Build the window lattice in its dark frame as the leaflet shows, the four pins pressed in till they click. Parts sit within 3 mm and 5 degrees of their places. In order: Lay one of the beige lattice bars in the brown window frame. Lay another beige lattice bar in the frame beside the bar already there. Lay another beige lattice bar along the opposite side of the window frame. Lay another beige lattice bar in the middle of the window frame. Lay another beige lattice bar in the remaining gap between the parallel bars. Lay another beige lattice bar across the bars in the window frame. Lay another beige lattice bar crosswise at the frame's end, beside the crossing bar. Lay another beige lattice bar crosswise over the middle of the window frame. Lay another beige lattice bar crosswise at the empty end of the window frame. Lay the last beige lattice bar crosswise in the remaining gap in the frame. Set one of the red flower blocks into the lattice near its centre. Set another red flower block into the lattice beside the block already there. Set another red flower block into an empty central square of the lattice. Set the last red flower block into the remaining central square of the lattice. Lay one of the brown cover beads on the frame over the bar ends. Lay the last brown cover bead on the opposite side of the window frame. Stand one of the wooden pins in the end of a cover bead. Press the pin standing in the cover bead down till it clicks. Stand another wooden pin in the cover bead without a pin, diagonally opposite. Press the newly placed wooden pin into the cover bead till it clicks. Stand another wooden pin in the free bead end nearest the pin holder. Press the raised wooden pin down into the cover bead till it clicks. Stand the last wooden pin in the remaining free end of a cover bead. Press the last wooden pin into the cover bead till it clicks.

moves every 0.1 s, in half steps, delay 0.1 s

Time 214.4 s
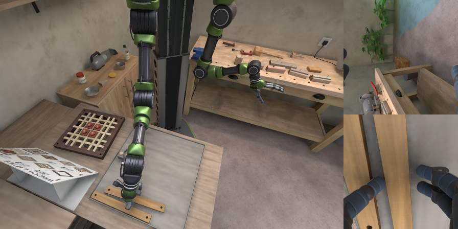C549 R463715297501600503527497596039t500471646i512528647m488528646e469649398 L671675444581542459463591519126t500575645i512426647m488426647e560667499

R501504502
hold
hold
R500498503
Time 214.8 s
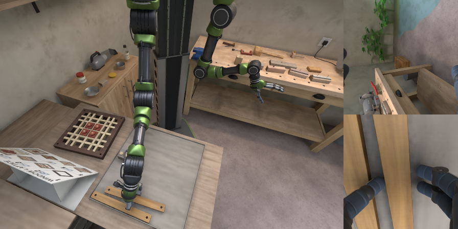C549 R463716297501600503527497596039t500471646i512528647m488528646e469649398 L671675444581542459463591519126t500575645i512426647m488426647e560667499

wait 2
Rt500504500i500495500m500496500
Rt500505500i500494500m500495500
Rt500505500
Rt500499500i500494500m500495500
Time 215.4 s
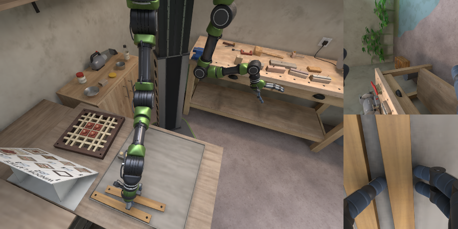C549 R463716297501600503527497596033t500474646i512524647m488524646e468649398 L671675443581542459463591519126t500575645i512426647m488426647e560667499

Ri500499500m500495501
Rm500495500
Rt500501500i500498499m500499500
Rt500509498i500493498m500496498
Rt500516495i500488496m500491496
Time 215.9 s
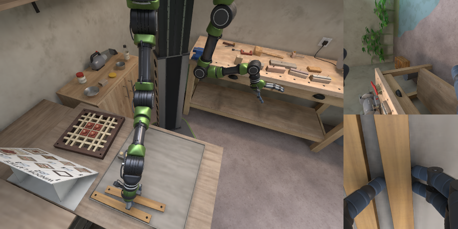C549 R463716297501600503527497596031t500473646i512521647m488521647e469649398 L671675444581542459463591519126t500575645i512426647m488426647e560667499

Rt500520493i500485495m500487495
Ri500485495
Ri500484495m500486496
hold
Rt500517494
hold
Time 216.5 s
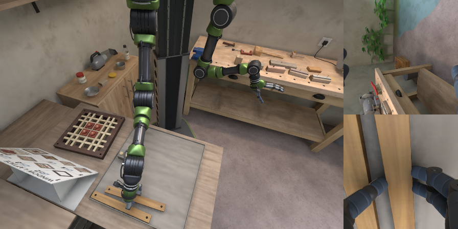C549 R463716297501600503527497596028t500476645i512520647m488520646e468649398 L671675444581542459463591519126t500575645i512426647m488426647e560667499

hold
R500484503
R500468503497500500500
R498452507490500500500
R494442515483500501500
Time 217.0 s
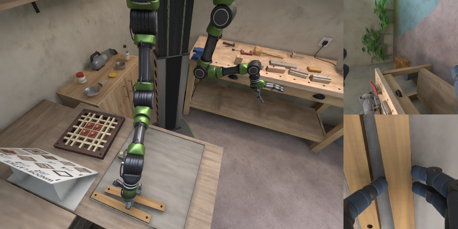C549 R463713297501600502527498596028t500476645i512520647m488520647e468649399 L671675443581542459463591519126t500575645i512426647m488426647e560667499

R491442525471500502500
R489444531464500503500
R487454535458500502500
R486460537457500503500
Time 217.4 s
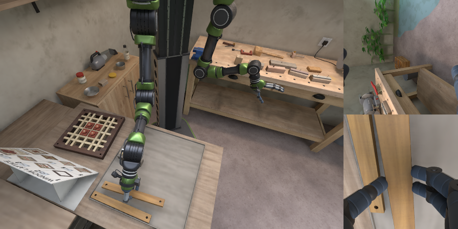C549 R461704300500599484527515595028t500476645i512520647m488520647e468656410 L671675444581542459463591519126t500575645i512426647m488426647e560667499

R482468539455500505500
R481472540457500506500
R478476543457500506500
R476478547457500506500
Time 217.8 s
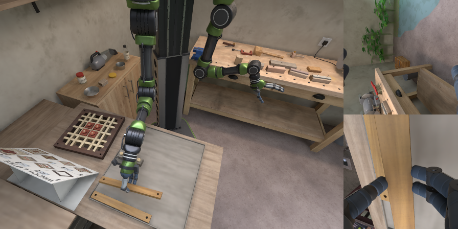C549 R458698306497591459526540588028t500476645i512520647m488520647e468664428 L671675444581542459463591519126t500575645i512426647m488426647e561667499

R472480552456500509500
R469484555457500510500
R461488564457502513500
R455494569460502514500
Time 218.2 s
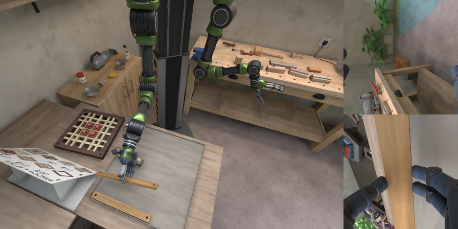C549 R453695314493578437524562574028t500476645i512520647m488520647e469667446 L671675444581542459463591519126t500575645i512426647m488426647e561667499

R461498561471502512500
R469498547483500511500
R473498534492502509500
R473500531495502507500
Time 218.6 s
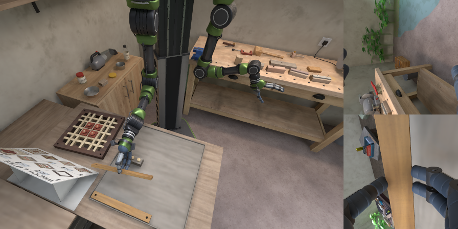C549 R446694323487565425520575563028t500476645i512520647m488520647e470668460 L671675444581542459463591519126t500575645i512426647m488426647e561667499

R475500530495502507500
R473498531495502507500
R472498532495504507500
R453498547499506511500
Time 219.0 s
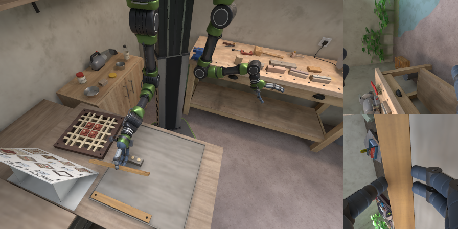C549 R442694328484563424517578560028t500476645i512520647m488520647e472667465 L671675443581542459463591519126t500575645i512426647m488426647e561667499

R432500566502508516500
R420498570506508518500e527494535 Le500498500
R422496563510508515500
R423496558514508515500
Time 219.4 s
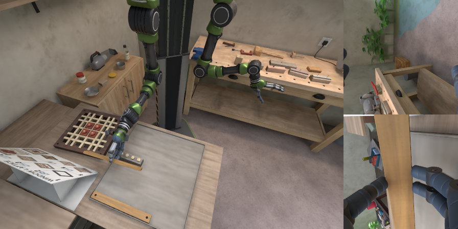C549 R432695337476561425513579560028t500476645i512520647m488520647e474665471 L671675444581541459463591519126t500575645i512426647m488426647e560665500

R412490563520510515500
R396496569528512513500t500516495i500484494m500486494
R386500569536512510500
R389500559539512505500
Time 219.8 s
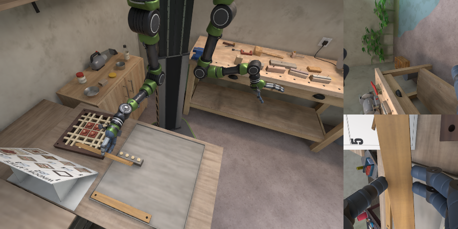C549 R418693346468567432510573567027t500476645i512520647m488520646e478666472 L671675444581542459463591519126t500575645i512426647m488426647e561667499

R394500550541510501500
R401500539543508494500
R408498531543506490500
R417498524542504485500
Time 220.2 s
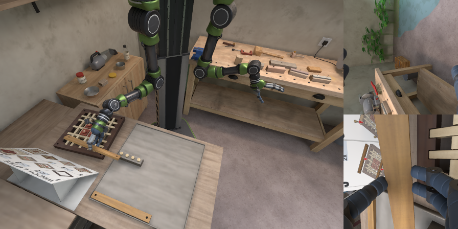C549 R400694354466581452514555583028t500476645i512520646m488520646e477667464 L671675444581542459463591519126t500575645i512426647m488426647e561667499

R425502521541502481500
R430506517540500479500
R434510516537500476500
R439514512536500474500
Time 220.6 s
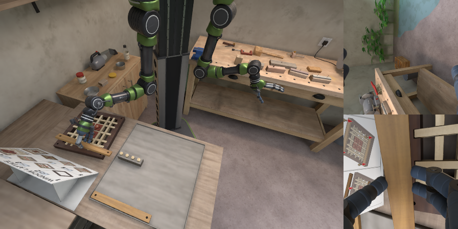C549 R387695358475593474519531593028t500476645i512520646m488520646e465668451 L671675444581542459463591519126t500575645i512426647m488426647e561667499

R442520510535500473500
R447526506533500474500
R452530507529500475500
R462532507524500479500
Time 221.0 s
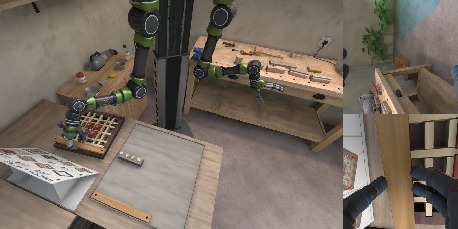C549 R378700360491599494522508597028t500476645i512520646m488520646e451664438 L671675443581542459463591519126t500575645i512426647m488426647e561667499

R472534507518500484500
R482530504511500489500
R491522502
R497512502
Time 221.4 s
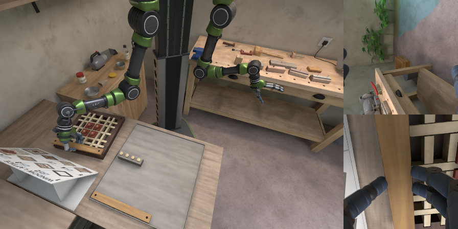C549 R373706360501600504523496597028t500476645i512520646m488520646e442661431 L671675443581542459463591519126t500575645i512426647m488426647e561667499

hold
hold
hold
hold
R503498500501500504500
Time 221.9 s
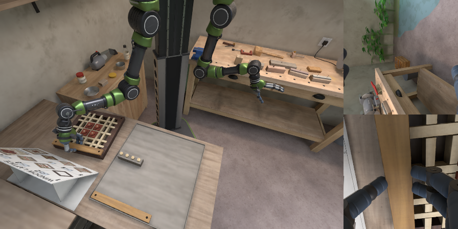C549 R373707360501600504523495597028t500476645i512520646m488520646e441660431 L671675443581542459463591519126t500575645i512426647m488426647e561667499

R503500500501500507500
R503504500
R501506502
R501508502
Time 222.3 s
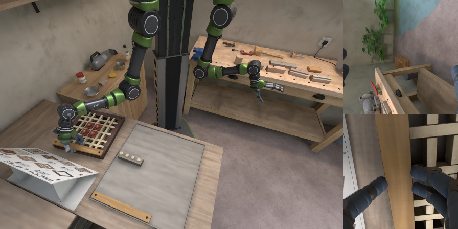C549 R373708360498600505523496597028t500476645i512520646m488520646e442661431 L671675443581542459463591519126t500575645i512426647m488426647e561667499

R501508502
R501508502
R501506502
hold
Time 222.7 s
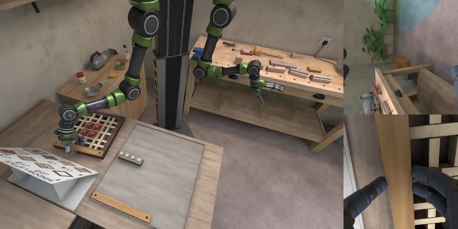C549 R373710360498600505523496597028t500476645i512520646m488520646e442661431 L671675443581542459463591519126t500575645i512426647m488426647e561667499

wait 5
R502498503
hold
hold
Rt500516495m500487496
Rt500508498i500492498m500494499
Rt500499500i500501500m500501500
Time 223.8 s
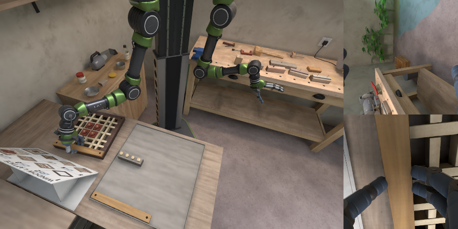C549 R373710360498600505523496597028t500476645i512520646m488520646e443661431 L671675443581542459463591519126t500575645i512426647m488426647e561667499

Rt500498500i500502500m500501500
Rt500497500i500503500m500503500
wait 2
Ri500504500m500502500
Rm500503500
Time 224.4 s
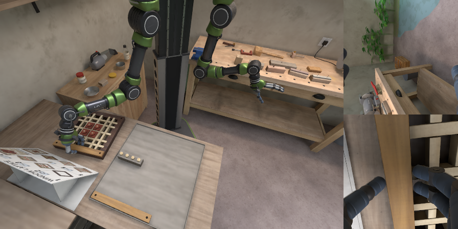C549 R373710360498600505523496597035t500472645i512523647m488524646e443661431 L671675443581542459463591519126t500575645i512426647m488426647e561667499

R500496503
R500492503
R500486503
R501480502m500501500
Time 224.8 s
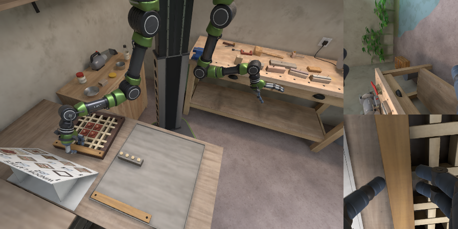C549 R373710360498600505523496597038t500472645i512527647m488526646e443661431 L671675443581542459463591519126t500575645i512426647m488426647e561667499

R502476503
R502476503
R501480504
R500488503
